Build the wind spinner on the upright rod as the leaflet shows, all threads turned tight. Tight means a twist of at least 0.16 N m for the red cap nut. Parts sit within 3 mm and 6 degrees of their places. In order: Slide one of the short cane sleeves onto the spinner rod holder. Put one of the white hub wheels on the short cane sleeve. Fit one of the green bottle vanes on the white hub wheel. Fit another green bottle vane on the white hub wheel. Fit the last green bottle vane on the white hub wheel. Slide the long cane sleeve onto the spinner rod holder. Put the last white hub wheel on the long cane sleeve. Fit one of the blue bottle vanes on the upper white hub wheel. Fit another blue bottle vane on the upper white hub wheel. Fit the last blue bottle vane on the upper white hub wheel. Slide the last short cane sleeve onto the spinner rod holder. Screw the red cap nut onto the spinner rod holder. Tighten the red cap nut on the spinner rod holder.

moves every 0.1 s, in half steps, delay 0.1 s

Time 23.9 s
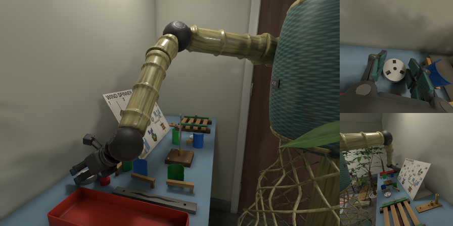C514 R429574370430558543553500585057e504461427

R504466500
R514446498e506456512
R526428499e507444516
R538408499e511428522
R550398504e517416527
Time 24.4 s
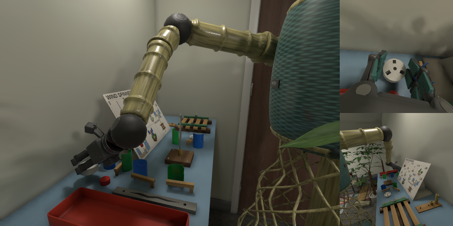C514 R433563369430558543552500585057e505452430

R565404518e521412535
R577416535502502500500e523418543
R584430547502508500500e523428545
R590442557500518498500e523440541
R594454565500536498500e517458529
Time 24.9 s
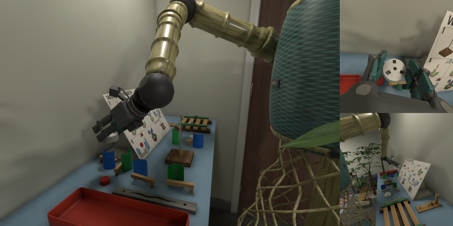C514 R451539376431557544554500584057e511429440

R596462569502552498500e511474518
R596466573502562498500e507482516
R598470573500566498500e518462497
R600472573500568498500e535432475
R602472569502568498500e537432479
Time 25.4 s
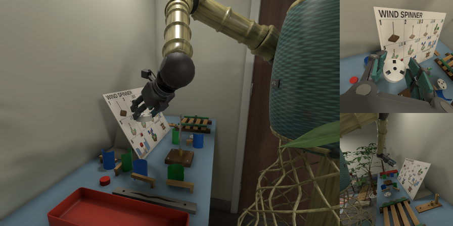C514 R477528395457558569585501553057e515419446

R602474565502566498500e538436487
R598480561500560498500e530452507
R587486543500544498500e517474521
R573496522500526498500e507490516
R550504500e500500498
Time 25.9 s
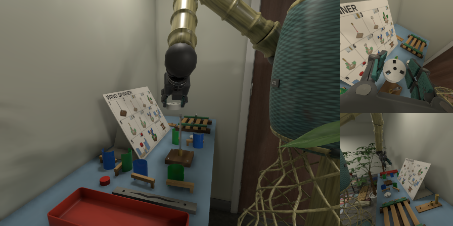C514 R504522410498558582600500503057e524404446

R529510485500506500500
R512508486
hold
hold
R502500500
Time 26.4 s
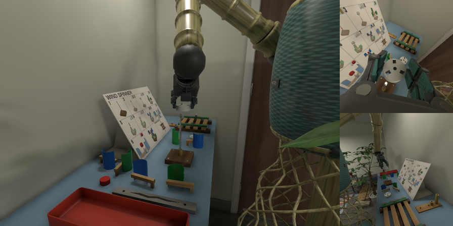C514 R511523409503558582600500497057e524404444

hold
hold
R500500500
hold
hold
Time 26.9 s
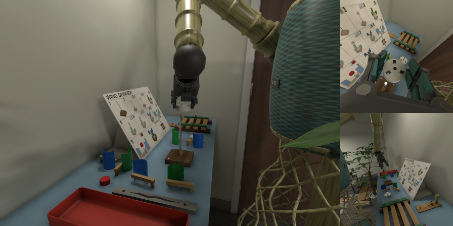C514 R511523409503558582600500497057e524404444

hold
R495500484
R487500468500498500500
R485502463
R489502468e493512480
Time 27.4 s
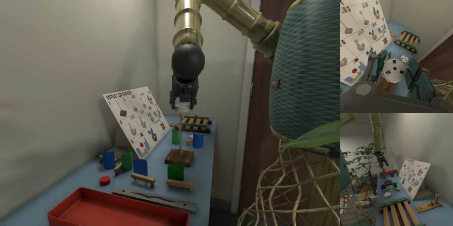C514 R509523405502558582600500497057e524404441

R495504482
R498506496
R500508500
R500508498
R500508498
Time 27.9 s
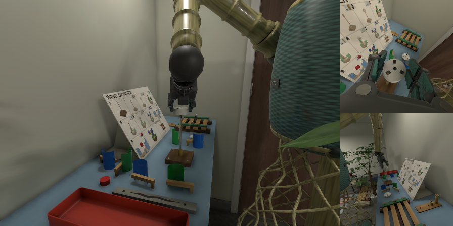C514 R508525402502558582600500498057e522407438

R500508500
R500508502
R500508502
hold
hold
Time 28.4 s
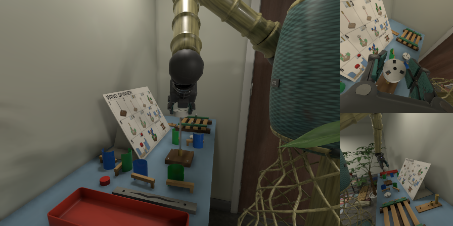C514 R508527401502558582600500498057e521408437

hold
R500514500
R500524500
R500518500
Re496510502
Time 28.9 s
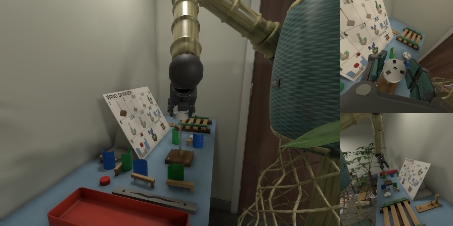C514 R508530401502558582600500498057e521410436

hold
R502500502
R502504500
R500526500
R500552502e480536485
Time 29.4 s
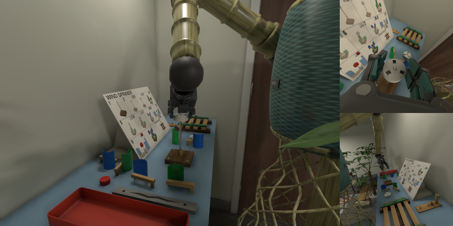C514 R508532401502558582600500498057e520411436

R500574502e473554481
R500588500e471562477
R502588500e473564475
R502580500e477560479
R502564500e482548487
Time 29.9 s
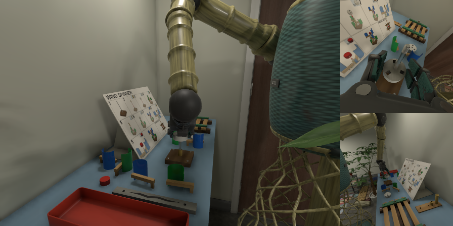C514 R508553401502557582600500497057e513425430

R502546500
R500530500
R500520500
hold
hold
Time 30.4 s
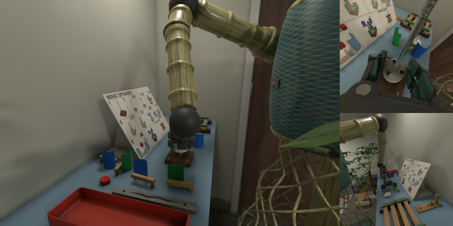C514 R508562401502557582600500498057e510434427

R500502500498500500519
R500500500
hold
hold
hold
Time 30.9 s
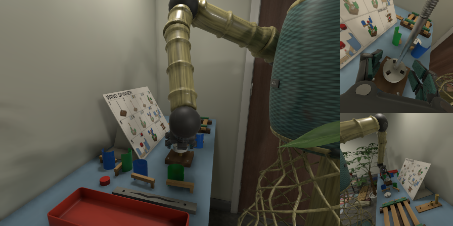C514 R508562401502558582600500498076e510434427

hold
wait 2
R500492488
R501486472
R502478454e505496476
R500468448500500500494e507492478
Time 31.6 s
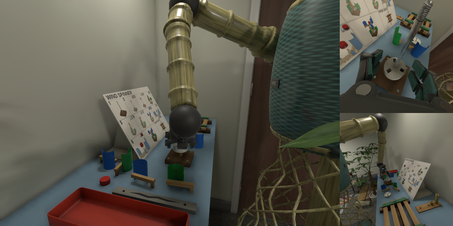C514 R508561399502558582600500498076e511433425

R497454484494496500500e510470514
R497446530488492500500e514442563
R496444564476488499500e518426611
R495448576466482499500e529418641
R493452584462480497500e554394632
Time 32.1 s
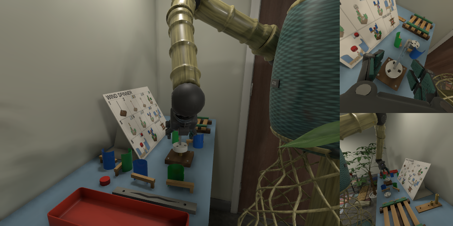C514 R507549399497566575600500503070e514422436

R495458592460478495500e582372613
R497474596458476493500e593380603
R497506596456474491500e581418603
R495536586460478489500e553462594
R496552566472486491500e516504573
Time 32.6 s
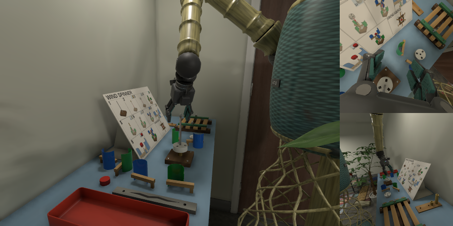C514 R506542424489590543597500525070e534394467

R498552544486492496500e492524550
R501540526e487526526
R501524516e492516508
R500510508e496506502
Re498500500
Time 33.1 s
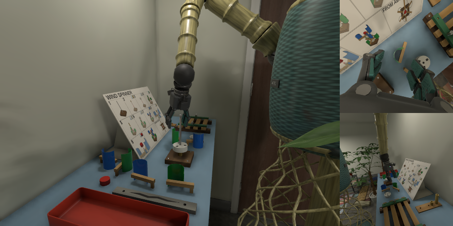C514 R506554436490595529595500532070e534398479

hold
hold
hold
R502522510500502500488
R503544520
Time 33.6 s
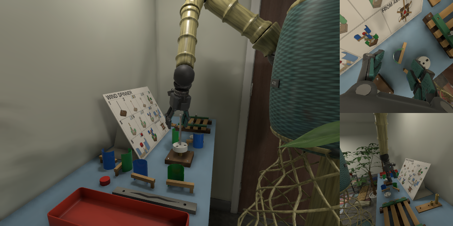C514 R506554436490595530595500532070e534398479

R499558524
R497562522e468546507
R497558520
R495548516
R496536510
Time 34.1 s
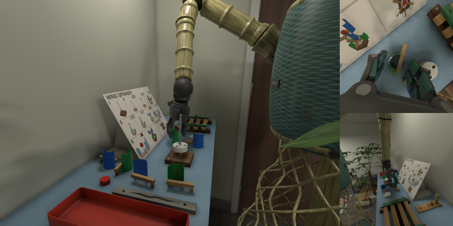C514 R506569442491595530595500531058e527408480

R498524506
R500514504
R500504502
hold
R500498498500500500474
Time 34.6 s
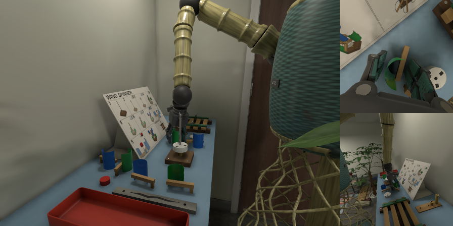C514 R505575444490595530595500531058e523413479

hold
hold
hold
hold
hold
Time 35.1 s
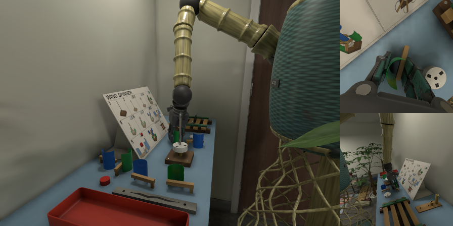C514 R505575444490595530595500531035e524413479

hold
R500500500500500500497
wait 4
R500486500
R502470494500498500500
R515454474500492500500e520466495
R528448451500484500500e521460481
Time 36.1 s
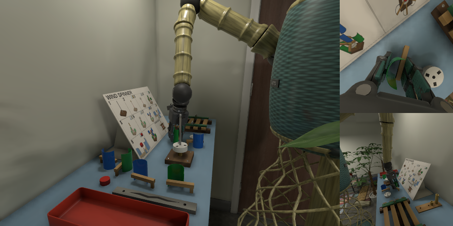C514 R505572444490595529595500532034e525410479

R539444425500466500500e521452459
R551446410500448500500e522450445
R561454404500438500500e518456437
R567466402500436500500e510468432
R561482400500436500500e502482428
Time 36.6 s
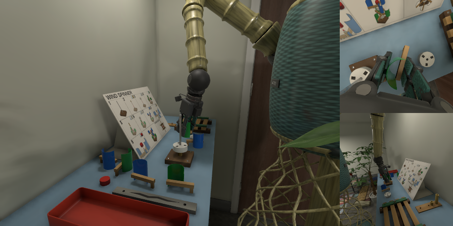C514 R517558424480595524577500564034e531397467

R553492398500438498500e497494426
R537502405500442498500
R519508419498452500500
R508512440498470500500
R503508462
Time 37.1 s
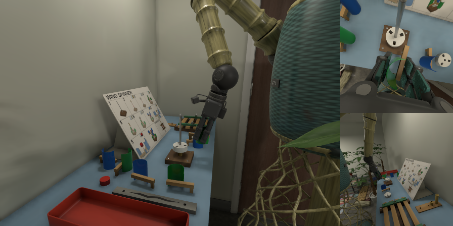C514 R528556398470595511532500595034e530395447

R501504480
hold
hold
hold
hold
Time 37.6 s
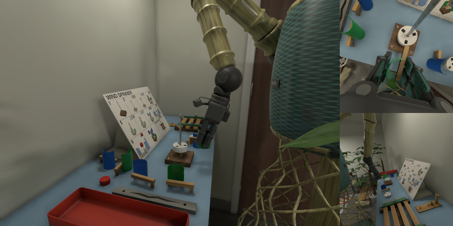C514 R528557393470595509528500596034e529396443

R500500500500498500500
hold
hold
hold
R488500502498500500500
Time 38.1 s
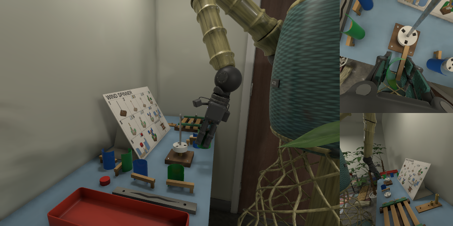C514 R528557393470595508527500596034e529396443

R478500505
R474500509496500498500e499502528
R478498507e499502528
R486500506
R496504502
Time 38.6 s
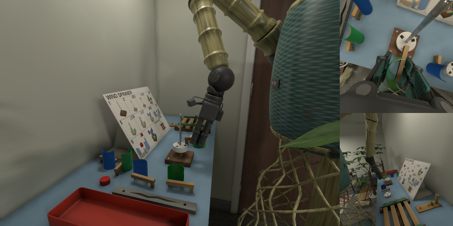C514 R523557395471596506527502596034e529397448

R500506498
R500506498
R498504500
R498504502
R500504500
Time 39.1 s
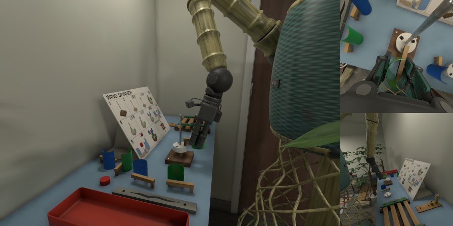C514 R523558395471596506527502596034e528398448

R500504500
R500506500
R500510498
R502512498
R502512500
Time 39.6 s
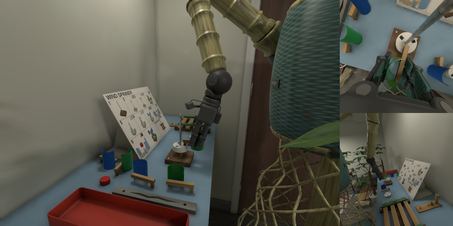C514 R522560395471596506527502596034e527400448

R502510500
R500508500
R500506500
hold
hold
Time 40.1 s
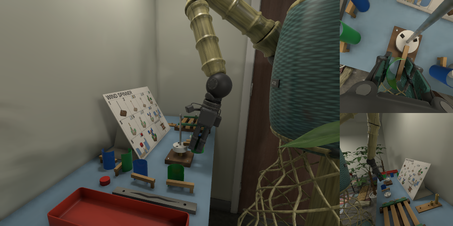C514 R523563395471596506527502596034e525402447

hold
R500500500500500500524
hold
hold
hold
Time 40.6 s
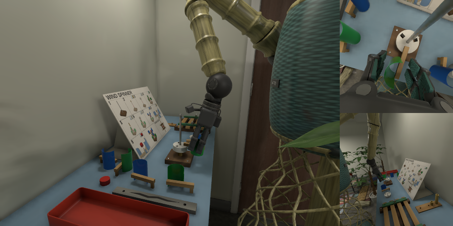C514 R522563395471596506527502596058e525402447

hold
hold
R504486498
R508472498
R512466498
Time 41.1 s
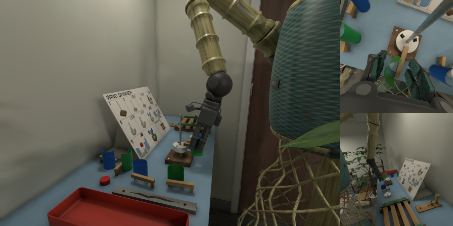C514 R523561395471596506527502596058e526401447

R512464496
R510464496e524470509
R510466498e524472511
R510468498
R508472498
